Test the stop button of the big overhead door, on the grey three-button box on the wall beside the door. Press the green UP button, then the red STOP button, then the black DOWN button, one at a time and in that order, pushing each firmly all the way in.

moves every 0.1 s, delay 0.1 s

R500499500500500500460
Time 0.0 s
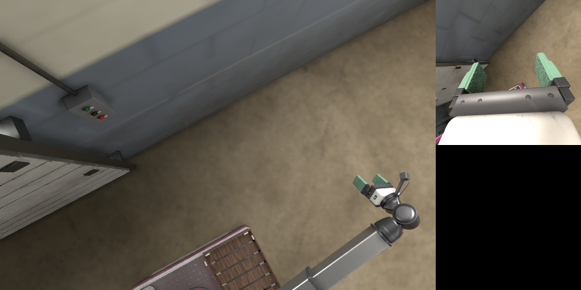C584 R638801249466568565591542505094e637774201

R495498500501499499460
R488495500502499498460
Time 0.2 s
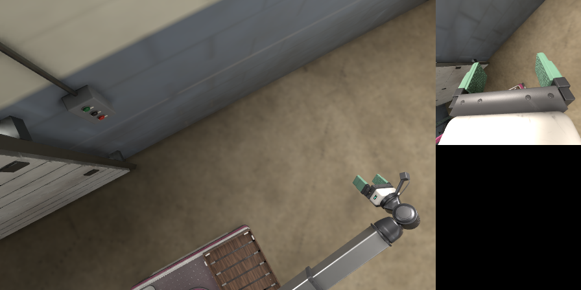C584 R638801249466568565591541505094e637774201

R477492499503498497460
R468490499504497496460
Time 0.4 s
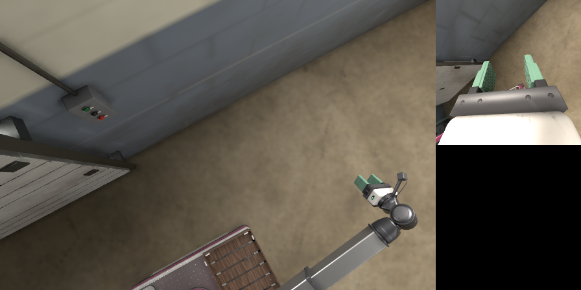C584 R634800249466567566592540506047e635773201

R458488500506496494460
R450486500507495493481
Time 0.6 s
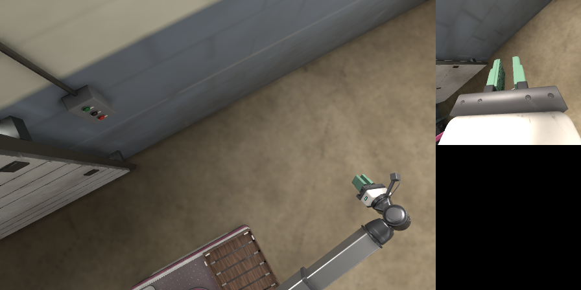C584 R627798248467566567593536510005e628772200

R444484501507495492500
R444483500508495492500
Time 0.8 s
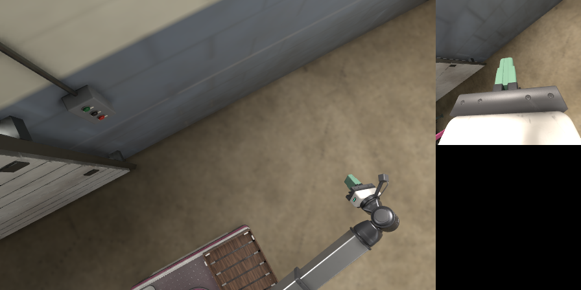C584 R616795249468564569594531515000e618771199

R444484501508495492500
R444484500508495493500
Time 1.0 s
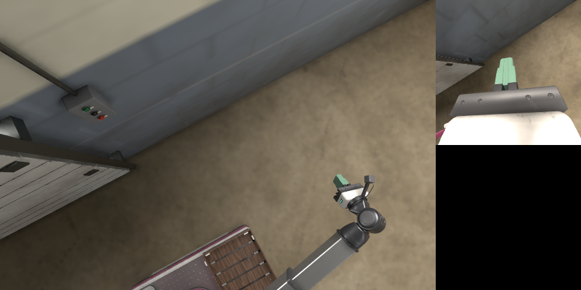C584 R604792249469562572595524520000e606769197

R444483501507494493500
R444484501508494492500
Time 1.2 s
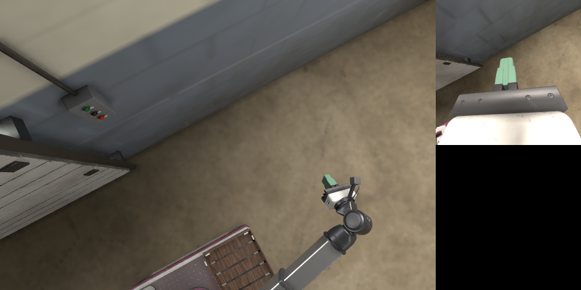C584 R592789249470560574595518524000e595768195

R444483501508495492500
R443484501508495493500
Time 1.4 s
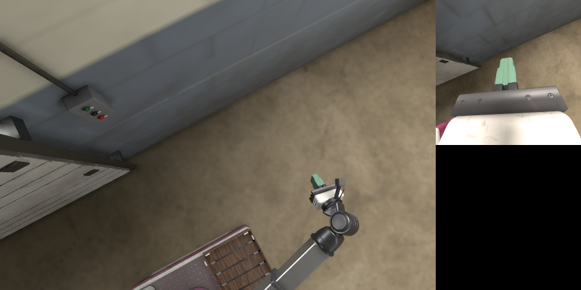C584 R581786249470558576595510529000e584766194

R444484502507494493500
R444484501508494492500
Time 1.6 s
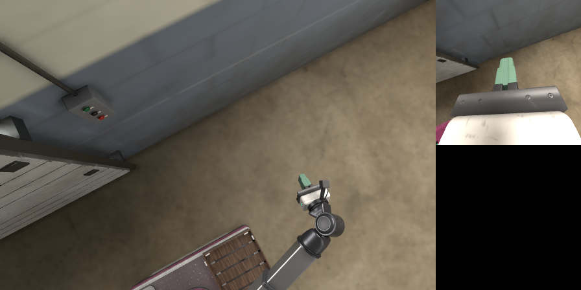C584 R569782249470555578594504533000e573765193

R445483502508495492500
R444483502508495493500
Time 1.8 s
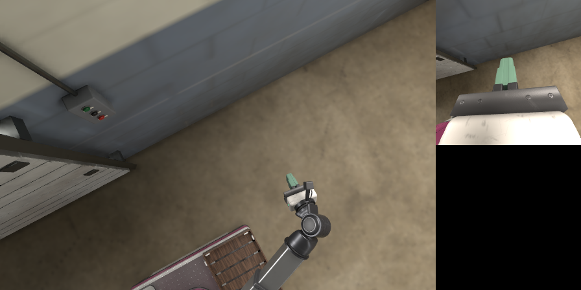C584 R557779250471553580593496537000e562763192

R444483502508494493500
R444484502508494492500
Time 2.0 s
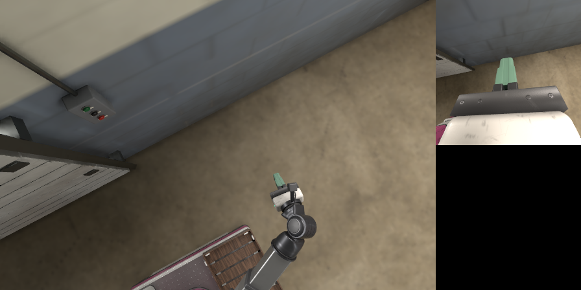C584 R545776250470550582591489540000e552762191

R444484502508495492500
R444484502507495493500
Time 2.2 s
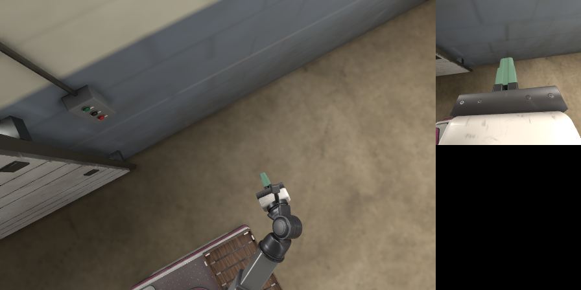C584 R534773251470547583589481542000e541761190

R444484503507494493500
R444483504508494492500
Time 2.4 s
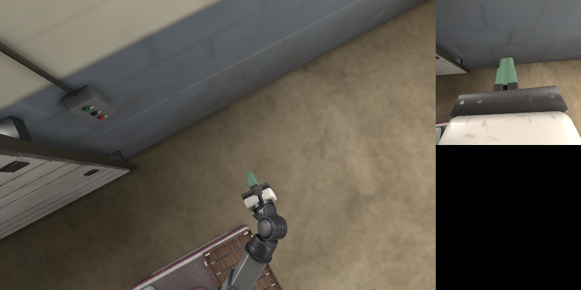C584 R522770251470545584586475544000e531759190

R444484504508494492500
R444484503508495493500
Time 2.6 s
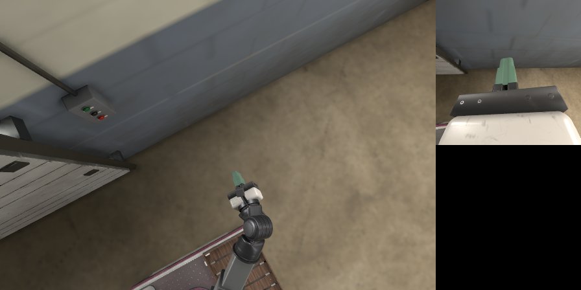C584 R510767252469542585582467546000e521758190

R444484504508495493500
R444483504508494493500
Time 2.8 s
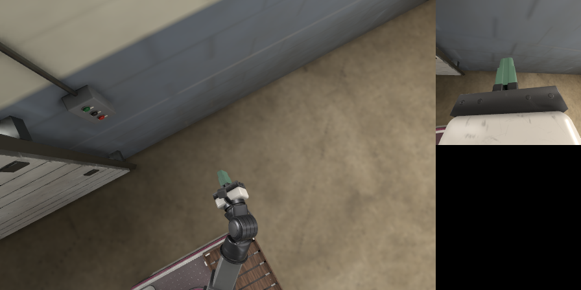C584 R498764253468538587579460547000e511757190

R444484505507494492500
R444484506507494492500
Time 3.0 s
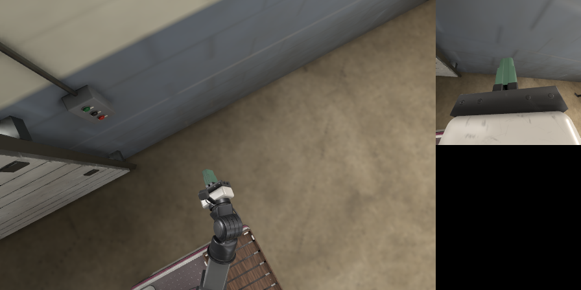C584 R486760254466536587574453548000e501755190

R444484507508494492500
R445484507508494493500
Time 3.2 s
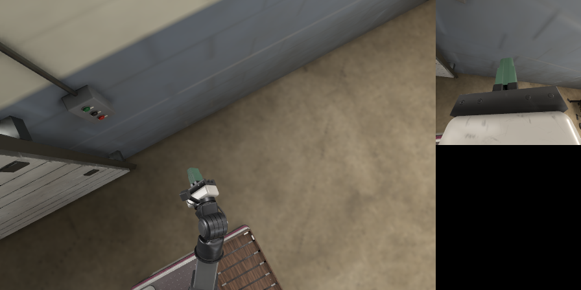C584 R474758255465533587569446548000e492754191

R445484507508495493500
R445484508508495493500
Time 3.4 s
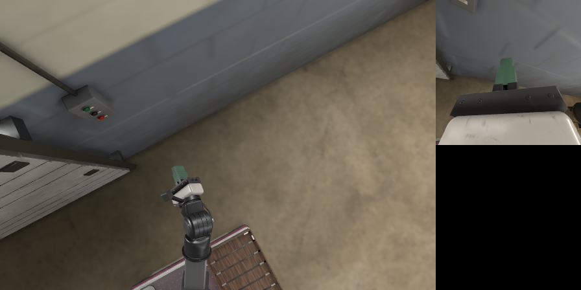C584 R463755257463530588564440548000e482752192

R444484510508494492500
R445485511508494492500
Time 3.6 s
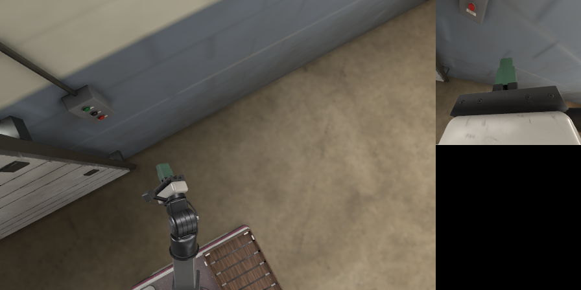C584 R451752258462527588559434546000e473751194

R445485512507494492500
R446485514507494493500
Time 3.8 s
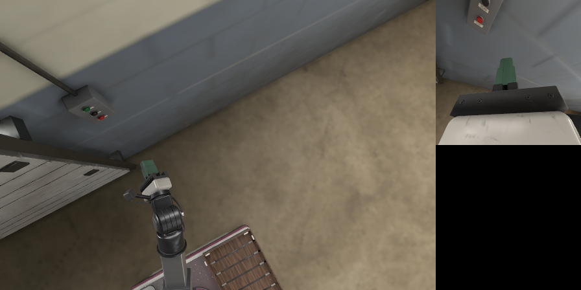C584 R439749261460525588553428544000e463749196

R447486517508494493500
R448487520508495492500
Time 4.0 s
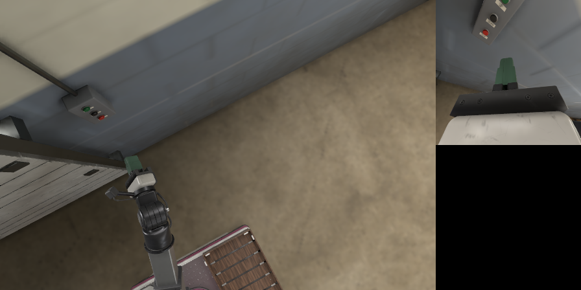C584 R428746264457523588547423543000e454747199

R453488522507495493500
R461490523506495494500
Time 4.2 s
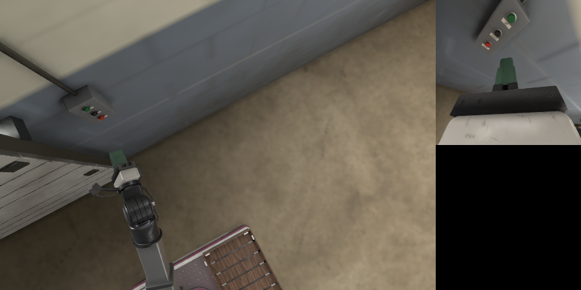C584 R416744268456520587541418540000e445746203

R473494521505496495500
R483496518504498497500
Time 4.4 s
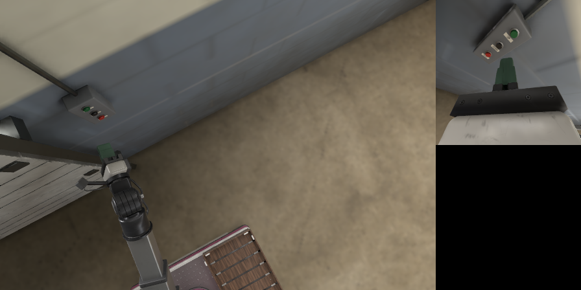C584 R409742273454519587536415538000e438745209

R492497511502498498500
R498498505
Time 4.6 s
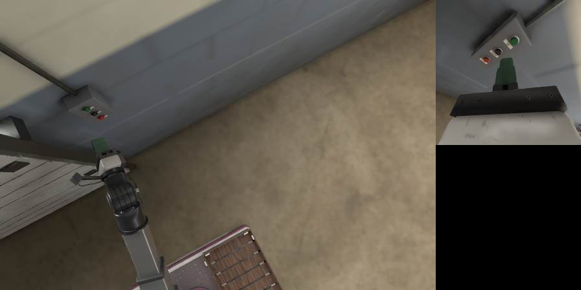C584 R405742277453517587534413536000e435745213

hold
hold
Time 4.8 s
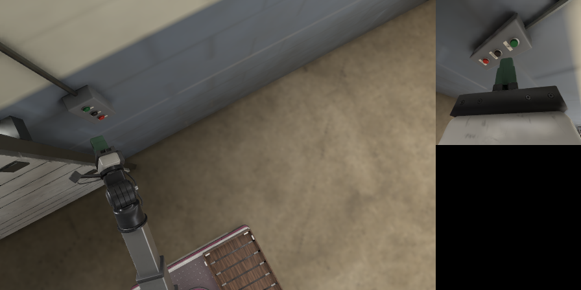C584 R405742277452518586533413536000e434744214

hold
R501498499
hold
R502497498
R503496498
hold
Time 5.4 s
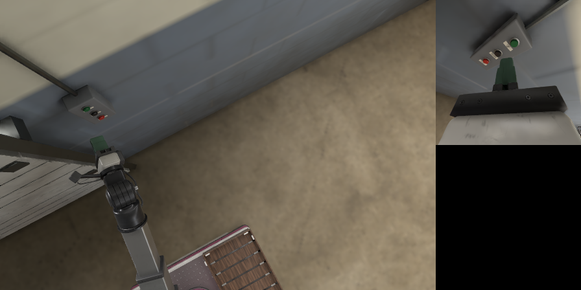C584 R405742277452518586533413536000e434744214

hold
hold
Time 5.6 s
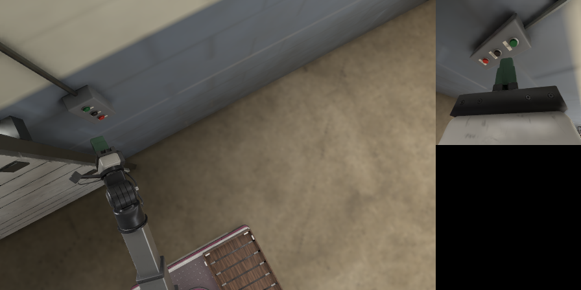C584 R405741277452518586533413536000e435744214

R497500510
R494502522
R490504535
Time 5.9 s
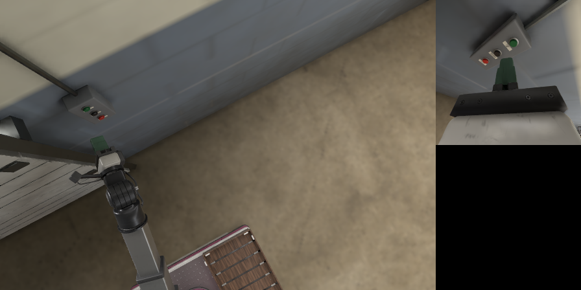C584 R405742278452518586533413536000e434744215

R488505540
R488503537
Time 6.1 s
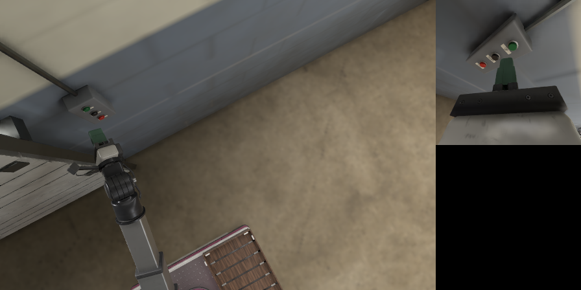C584 R403743285452518586533413536000e432745222

R490500528
R492499520
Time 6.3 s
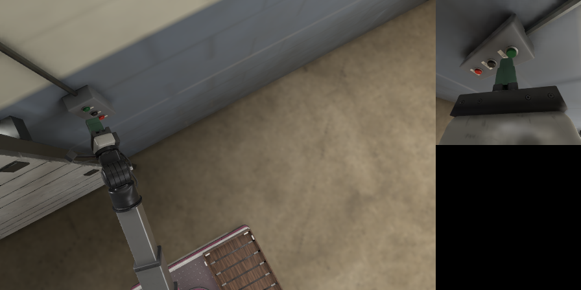C584 R400744294452518586533413536000e429745230

R493498515
R495498510
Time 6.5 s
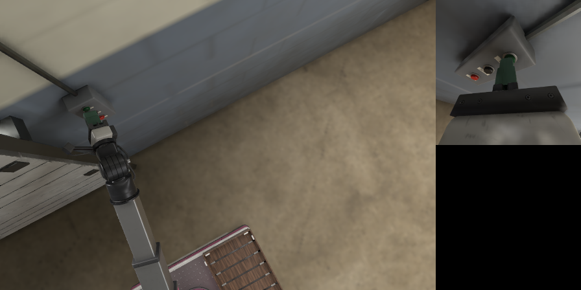C584 R397744298452518586533413536000e427745235

R497498507
R498498506
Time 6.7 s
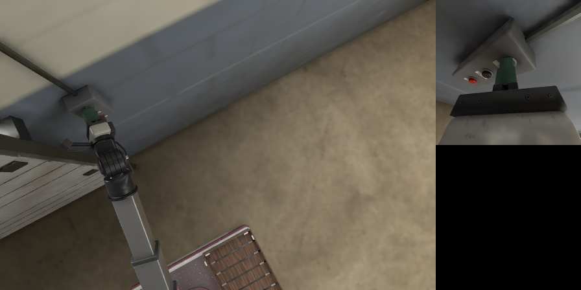C584 R396744300452518586533413536000e426745237

hold
hold
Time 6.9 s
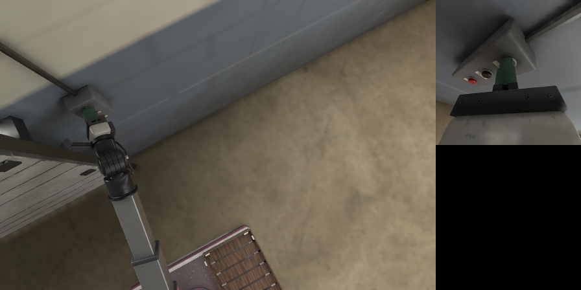C584 R396744300452518586533413536000e426745237

R502498498
R506500490
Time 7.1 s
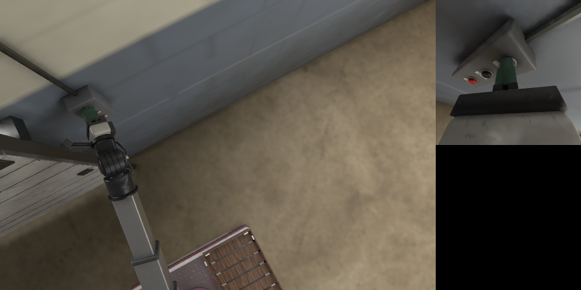C584 R396744300452518586533413536000e426745237

R511508482
R513518478
